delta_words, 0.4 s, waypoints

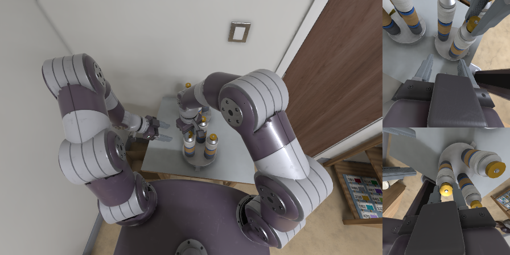R -7 602 355, 1 100 -1, 79 0 62, 31. L -112 635 381, 69 71 16, 23 1 -97, 62. Base. Camera 842, 0 84 54, 100 0 0

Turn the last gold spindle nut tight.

R away 2 tipaway 1 cw 52 close 10 L right 0 tipaway 0 B500500500
